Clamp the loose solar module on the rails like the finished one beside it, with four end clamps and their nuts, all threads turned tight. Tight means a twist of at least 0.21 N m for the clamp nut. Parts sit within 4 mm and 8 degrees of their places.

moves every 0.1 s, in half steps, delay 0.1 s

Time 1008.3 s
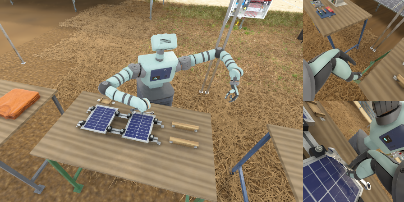C544 R488716442500600500500500600009t513528604i518549605m503549605e425663448 L650693458436568465425453546015t513480604i513441605m505463562e648648559

hold
hold
hold
hold
hold
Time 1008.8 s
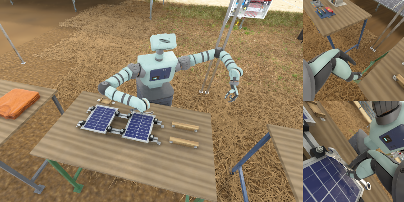C544 R488716442500600500500500600009t513528604i518549605m503549605e425663448 L649693458436568465425453546015t513480604i513441605m505463562e648648559

R495504504501500503500
R494510506503500504500
R496518507503500504500t500512496i500492497
R496522507502500505500
R494518506
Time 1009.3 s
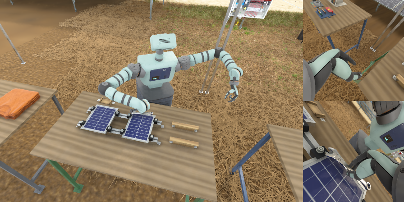C544 R487719443497600501500499600009t513528604i518549605m503549605e425665448 L649693458436568465425453546015t513480604i513441605m505463562e648648559

R495510504
R496504503
hold
hold
hold
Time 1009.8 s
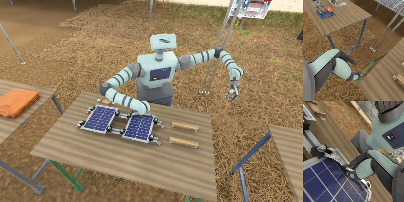C544 R486722444496600501500499600009t512528604i518549605m503549605e426666448 L649693458436568465425453546015t513480604i513441605m505463562e648648559

hold
R500496500500502500500
R498496499500504500500
R495498497500508500500
R494498494499512497500
R496496495499510497500
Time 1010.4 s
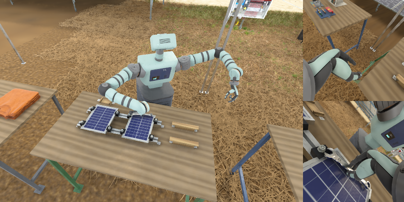C544 R486722443496600502506499600009t512528604i518549605m503549605e424666448 L649693458436568465425453546015t513480604i513441605m505463562e648648559

R496498498500506500500
R497498501t502512496
hold
hold
R495496502
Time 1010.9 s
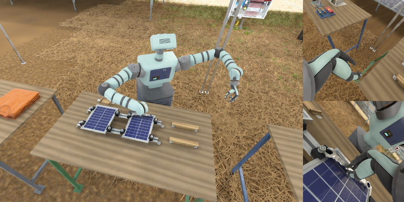C544 R486722442496600502509499600009t513527604i518549605m503549605e424667449 L649693458436568465425453546015t513480604i513441605m505463562e648648559

R492496502
R490498501
R486498501
R484498500
R485498499
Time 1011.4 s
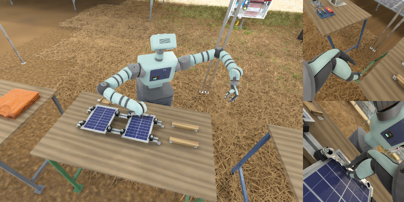C544 R483722442497600502509499600009t513527604i518549605m503549605e422666450 L649693458436568465425453546015t513480604i513441605m505463562e648648559

R487498500
R488496500
R493496501
hold
hold
R496498498500502500500
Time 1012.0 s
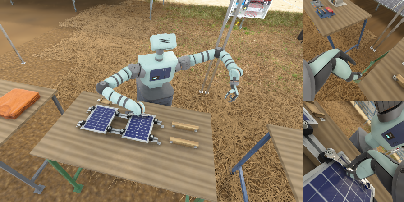C544 R481722442497600502509499600009t512527604i518549605m503549605e421665451 L649693458436568465425453546015t513480604i513441605m505463562e648648559

R497498496500506500500
R497498496500510500500
R497498494500512500500t503513496i499491496
R496496491500512500500
R496496491500512500500t503513496i499490496m500494498
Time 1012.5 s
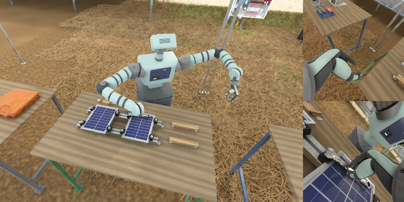C544 R481722441496600502515498599009t512528604i518549605m503550605e420666451 L649693458436568465425453546015t513480604i513441605m505463562e648648559

R495498493498512499500i499489496
R496498495498510499500t503514495i499488496m500493497
hold
R496498498t503513496i499489496
hold
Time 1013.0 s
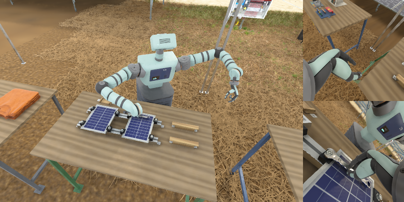C544 R481722439497600502524498597008t513529604i518549606m503550606e419666452 L649693458436568465425453546015t513480604i513441605m505463562e648648559

Rt503512496
Rt503511496i499490496
Rm501494498
Rt502510497i499491497
R496498498500504500500
R496498495500510500500t503511496i499490496
R495498493500512500500
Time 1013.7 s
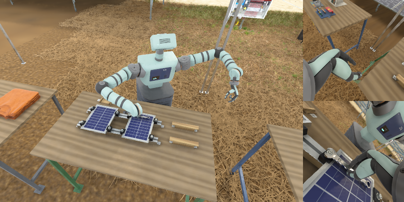C544 R481722439497600503525498597009t513528604i518550606m503550606e419666452 L649693458436568465425453546015t513480604i513441605m505463562e648648559

R495498493500510500500
hold
Rt503512496m500493497
Ri499489496
hold
R496496498
hold
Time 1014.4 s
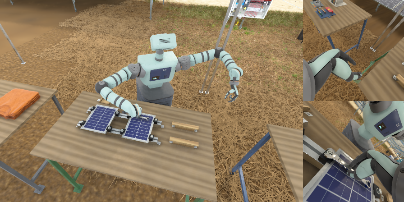C544 R481722438497600503531498595009t513529604i517549605m503550606e418666453 L649693458436568465425453546015t513480604i513441605m505463562e648648559

hold
R496498503498496499500
R497498505498492499500
R499496506500490500500
R501496507500490500500
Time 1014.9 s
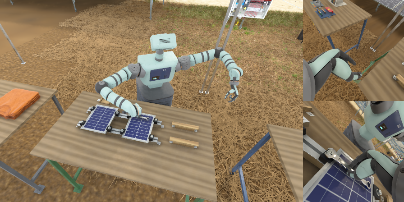C544 R480722438497600502528499596009t513528604i517549605m503550606e418666453 L649693458436568465425453546015t513480604i513441605m505463562e648648559

R501498507
R504498505
R507496504
R511496504
R514498503
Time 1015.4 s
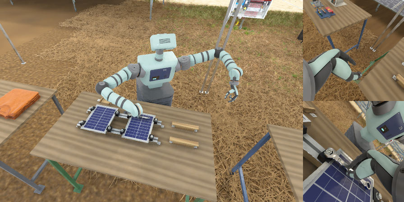C544 R482722439497600502524498597009t513527604i517548605m503549605e420666452 L649693458436568465425453546015t513480604i513441605m505463562e648648559

R515496501
R512494502t501513496i500491497
R510492503
R507490504
R505490503
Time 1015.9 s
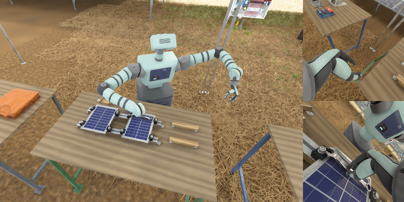C544 R486722439497600502524498597008t513527604i517549605m503548605e422667450 L649693458436568465425453546015t513480604i513441605m505463562e648648559

Rt500512497i500491497m500496499
R499496502
Ri500492497
Rt501510497i500493497m501497498
Rt501508497i500495498
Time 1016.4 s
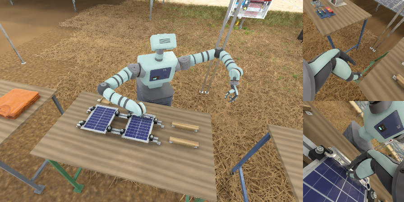C544 R486721439497600502524499597009t513527605i518548605m503549606e422667450 L649693458436568465425453546015t513480604i513441605m505463562e648648559

Rt500507498m500498499
R499496502i500496499m500498499
R497490501t501511497i499494498m500497499
R497482501500498500500t501512496
R493478496500490500500i499492497m500496498
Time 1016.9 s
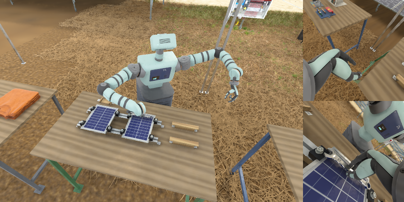C544 R486720439497600502524499597009t513527604i518549605m503549605e422667450 L649693458436568465425453546015t513480604i513441605m505463562e648648559

R489478492500482500500t501511497
R484484487500474500500
R481492485500468500500
R480496482500466500500
R480498482500466500500
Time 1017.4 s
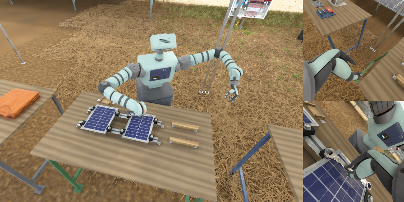C544 R483716435497600502502498600009t513527604i518548605m503549605e426662448 L649693458436568465425453546015t513480604i513441605m505463562e648648559

R479498484500466500500
R479496484498464499500
R480496482498464499500
R480498482500466500500
R480498482500466500500
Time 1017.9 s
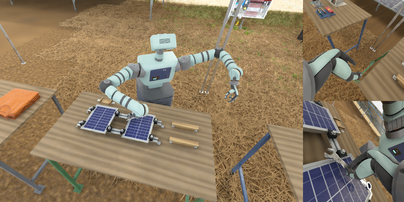C544 R478717431497600501472498596009t513527604i518548605m503549605e429658447 L649693458436568465425453546015t513480604i513441605m505463562e648648559

R480496482500466500500
R479496484500466500500
R481498485498466499500
R483504486498472499500
R485508490500478500500
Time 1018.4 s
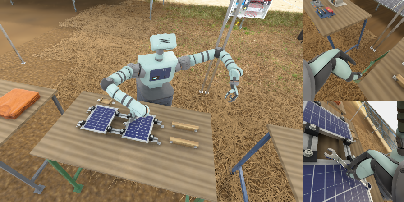C544 R472717425498600500441499580009t513527604i518548605m503549605e432653446 L649693458436568465425453546015t513480604i513441605m505463562e648648559

R491510495500488500500t501510497i500493498m500497499
R498508499
R499504502499498502500
hold
R497496501498500499500t501509498i499494498
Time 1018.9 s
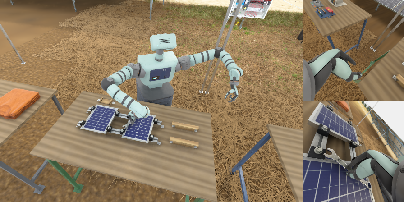C544 R471719424497600500434498575009t513527604i518548606m503549605e433653446 L649693458436568465425453546015t513480604i513441605m505463562e648648559

R497496501m501497499
Rt501508498
Ri500495498
R499498502t500507498
R498500504t500506498i500496498m500498499
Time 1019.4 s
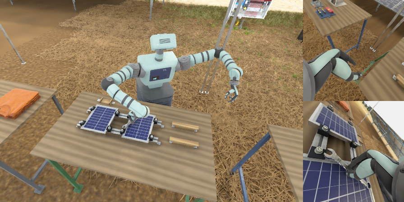C544 R471719423497600499434499575009t513527605i518548606m504549606e433653446 L649693458436568465425453546015t513480604i513441605m505463562e648648559

R496504503499498502500
R493508501496498503500t501508498
R493510501495498504500t501511497i499494498m500497499
R495508502496498503500t501513496i499493497m500496498
R496504500i499492497m500495498
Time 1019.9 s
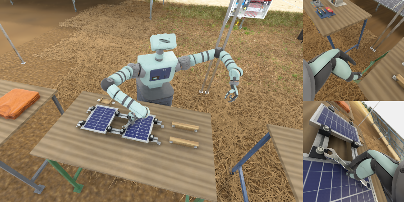C544 R470722423495600497433499574009t513527604i518549605m503549606e433654446 L649693458436568465425453546015t513480604i513441605m505463562e648648559

hold
hold
hold
R499496502500498500500
R497496501501498498500
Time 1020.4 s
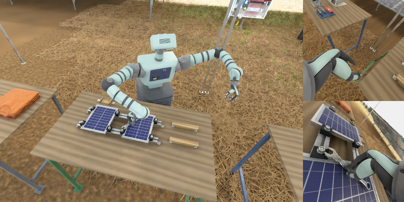C544 R470723423495600497433499574009t513527604i518548605m503549605e432654446 L649693458436568465425453546015t513480604i513441605m505463562e648648559

R495496497502498496500
R494498494502496496500
R492498493
R491496491
R491496491
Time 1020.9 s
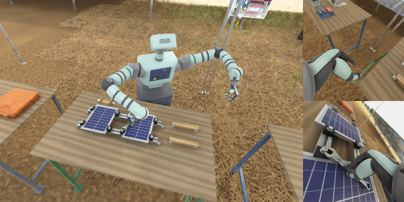C544 R469723422497600498431499572009t513527604i518548605m503549605e432654446 L649693458436568465425453546015t513480604i513441605m505463562e648648559

R493498492
R493498492
R492496493
R495498497
hold
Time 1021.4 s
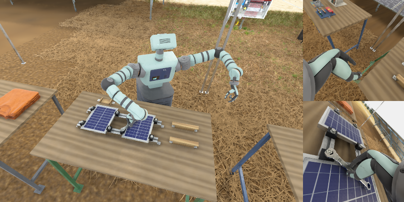C544 R467722419497600498431499572009t512527604i517549605m503549605e433654446 L649693458436568465425453546015t513480604i513441605m505463562e648648559

R497498501
hold
hold
R501498498500506500500
R503498495500512500500
R505496491498518499500
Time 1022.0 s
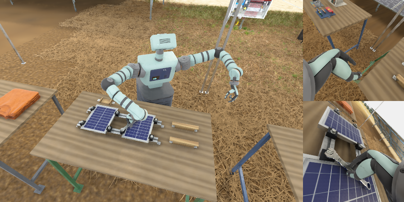C544 R468722419497600498433499574009t512527604i517549605m503549606e433654445 L649693458436568465425453546015t513480604i513441605m505463562e648648559

R508496490498520499500t503512496i500492498
R508498489500522500500
R507498488500522500500
R505498487500522500500
R505498487498522499500t502510497i499492497
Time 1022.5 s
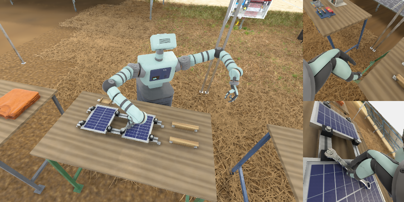C544 R470722416496600499449499586009t512528604i518549606m503550606e435657444 L649693458436568465425453546015t513480604i513441605m505463562e648648559

R505498487498522499500t502509498
R503498486500522500500i499493497m500495498
R503498486500522500500t502508498
R503498486498522499500i500493498
R502498488498518499500t503507498i500493498
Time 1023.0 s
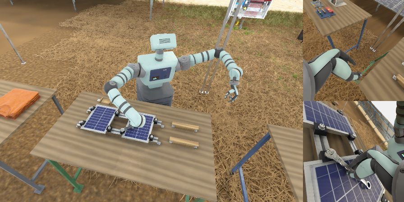C544 R471722413496600500466499594009t512528604i517550606m503550606e437659443 L649693458436568465425453546015t513480604i513441605m505463562e648648559

R501498489498514499500
R499498493498508499500t502506498m501495498
Ri499493498
hold
R496498498500500500500
Rt502507498i500492497
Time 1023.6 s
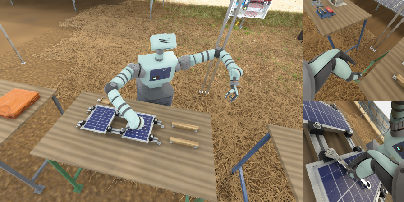C544 R472722411496600500476500597009t513528604i517550606m503550606e438660442 L649693458436568465425453546015t513480604i513441605m505463562e648648559

hold
R497496501m500494497
R496496503498496499500t502508498
R495498504500492500500i499492497
R494498506500490500500t502510497i499491497
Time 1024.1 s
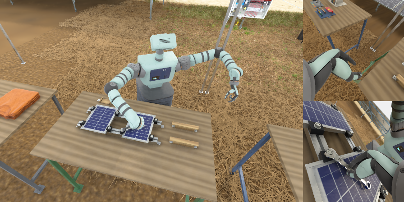C544 R472722411496600500474499596009t513528604i518549605m503550605e437660442 L649693458436568465425453546015t513480604i513441605m505463562e648648559

R494498506500490500500
R499498506
R502496508
R505496507498498499500
R509496509
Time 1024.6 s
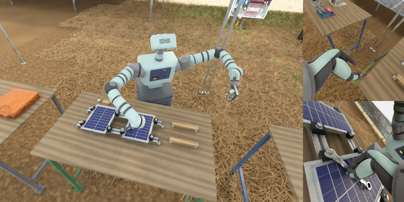C544 R472722412496600499469499595009t513527604i517549605m503549605e437659443 L649693458436568465425453546015t513480604i513441605m505463562e648648559

R512498511500500500500
R512498511
R510496510t500510497i500493498m500496499
R507492508
R505490507
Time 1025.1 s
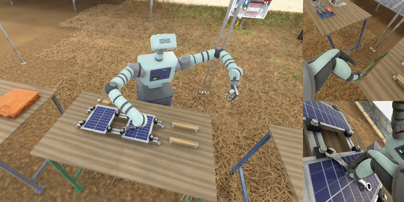C544 R476722414496600499469500595009t513527604i518549606m503549605e438660442 L649693458436568465425453546015t513480604i513441605m505463562e648648559

R503490506t500509497
R500492504t500508498i500494498m501497499
Ri500495498
Rt500507498
hold
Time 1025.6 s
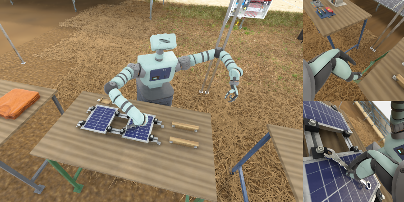C544 R476721415496600499469500595009t513527605i518548606m504549606e437659442 L649693458436568465425453546015t513480604i513441605m505463562e648648559

Ri499496499
hold
R499496502t501509498
R501488503t501508498i500495498
R506482506500498500500
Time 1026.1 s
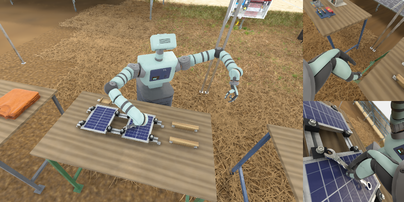C544 R476721415496600499469500595009t513527605i518549606m504549606e438659442 L649693458436568465425453546015t513480604i513441605m505463562e648648559

R523478517500494500500t500507498
R544478528500492500500
R564484542500488500500
R580494550500484500500
R585496553500484500500t501508498
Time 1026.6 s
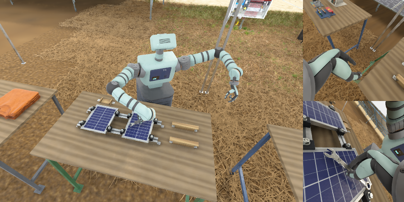C544 R488717422496600498461500592009t513527605i518549605m504549606e441657441 L649693458436568465425453546015t513480604i513441605m505463562e648648559

R583496552500484500500
R583498552500484500500
R583498552500484500500
R583498552500484500500
R581496551499484497500
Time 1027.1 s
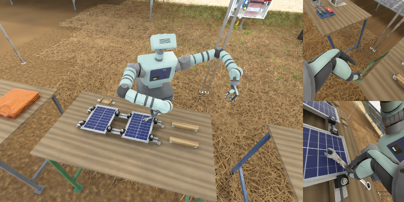C544 R512717436495600497447500585009t513527605i518549605m504549606e458660437 L649693458436568465425453546015t513480604i513441605m505463562e648648559

R578496549499486497500
R573498547500486500500
R553498536500490500500e561512506
R531496522501494498500
R512496511
